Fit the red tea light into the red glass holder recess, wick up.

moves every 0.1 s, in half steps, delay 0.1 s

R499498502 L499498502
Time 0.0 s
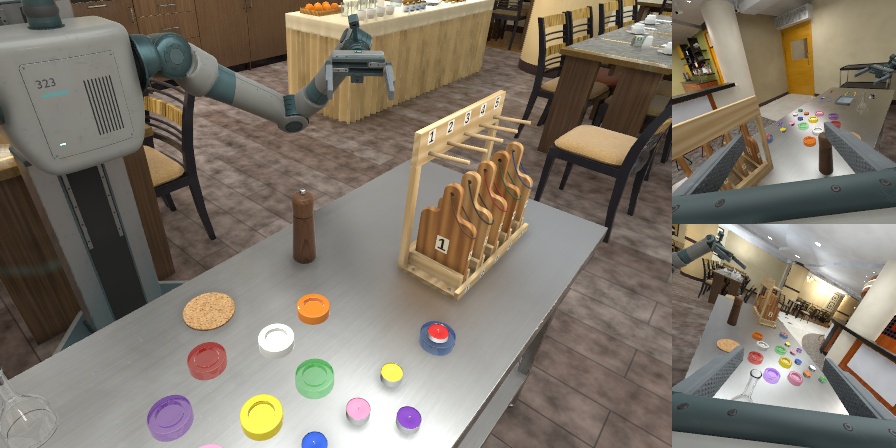C535 R384603325592516537540473412128e271624360 L513579491502521402400500498128e464627588

L497502488508498503500
L496508466518496509492
L494514445527492514500
L494520429534488519493
L494522422537482518500
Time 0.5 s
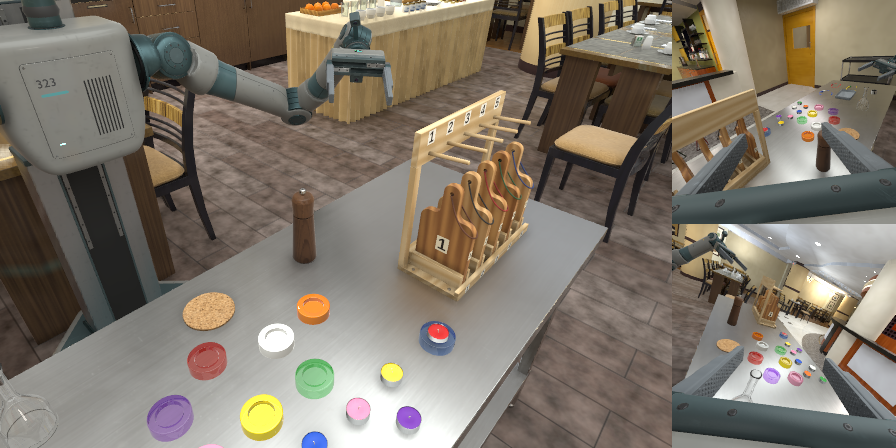C535 R384603325592516537540473412128e271623360 L513581483503533406400494494113e468617590

L494522419537478518500
L496522421533474516493e556402480
L498522425530472513500e558442441
L500522422529472512493e562484401
L499522413528470509500e566498369
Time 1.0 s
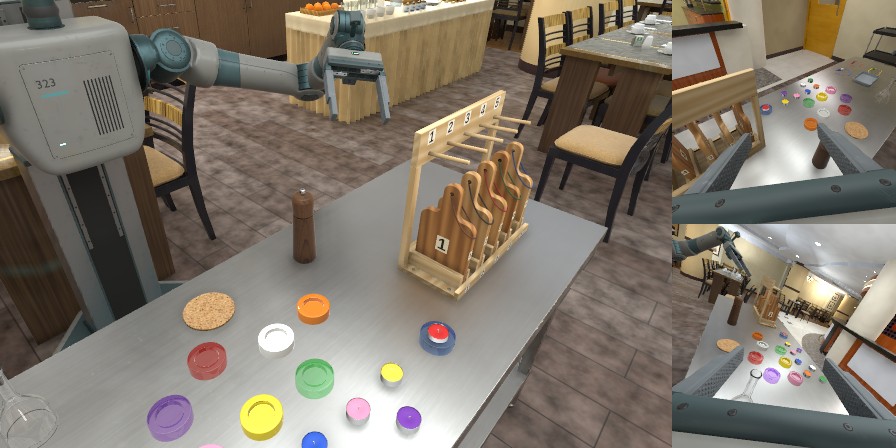C535 R384603325592516537540473412128e271623360 L513586466513556418404486475099e480601584

L500522402528468509493e567498345
L502524390529464508500
L502524383529464508493
L502526377528466506500
L503528376525468504493
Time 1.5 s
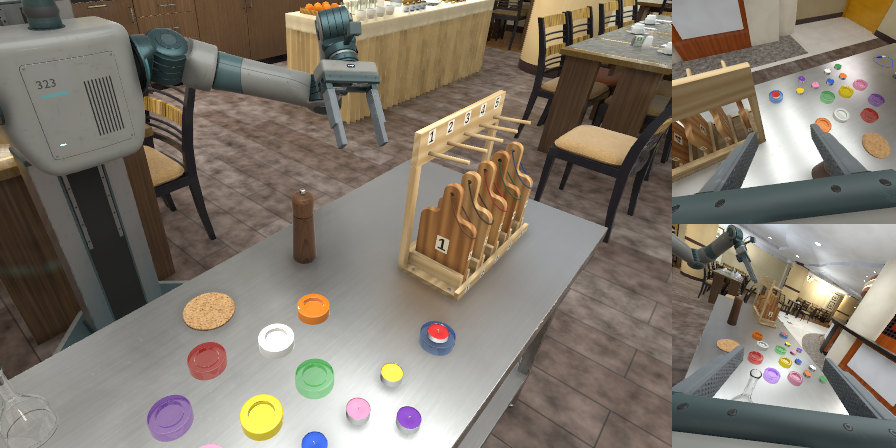C535 R384603325592516537540473412128e271624360 L514592444526573436414487450085e492599550

L506530375522470504500
L508532375520472503493
L514534374518476503500
L520536376514480501493
L526540378512482501500
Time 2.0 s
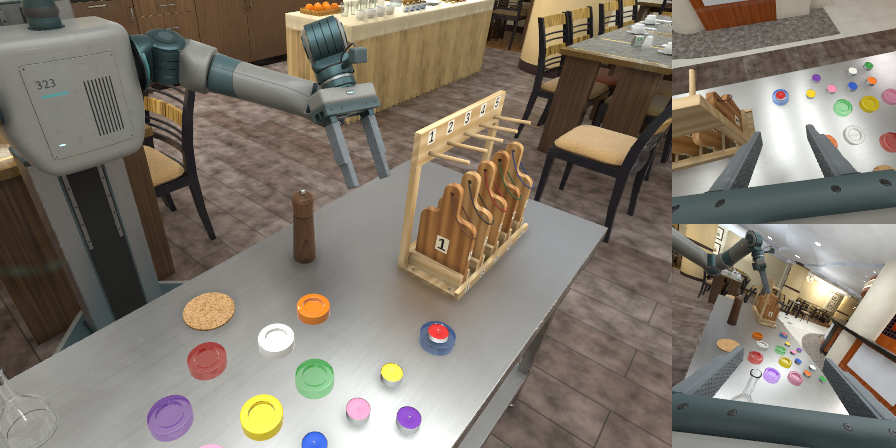C535 R384603325592516537540473412128e271624360 L516599417534582454426493433064e494595516

L535544383510484500493
L547550390509486502500
L561556398507488501500
L579562414506490499500
L592568430506490499500
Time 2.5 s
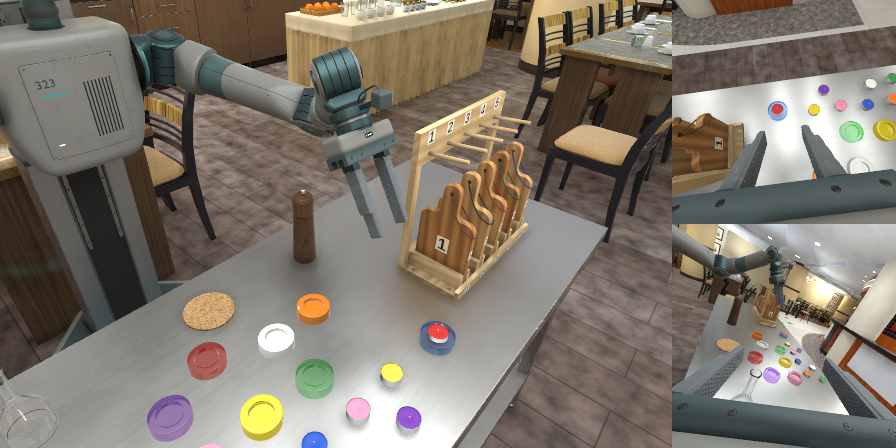C535 R384603325592516537540473412128e271624360 L527609394537586464433497426057e488590493

L598574442503492500500
L595584449503492500500
L586596455501494498500
L569604463501494498500
L549606472
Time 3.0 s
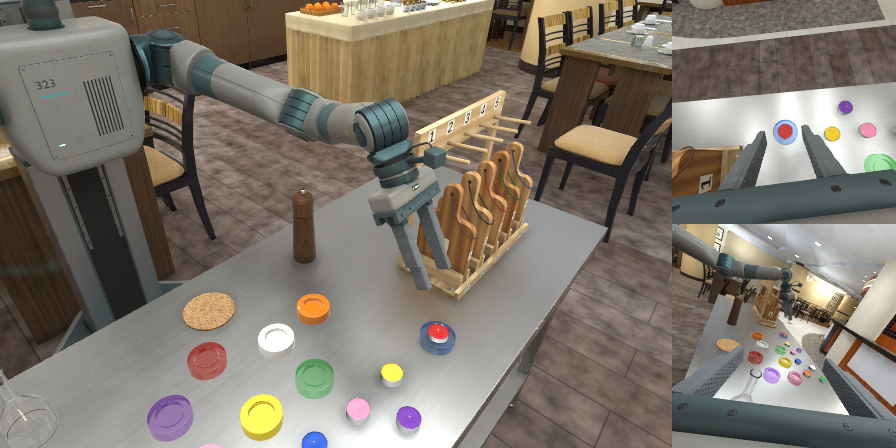C535 R384603325592516537540473412128e271624360 L545626383538587469437500422057e481587478

L532598482
L519582489
L509562495
L503538500
L500518503500500500500
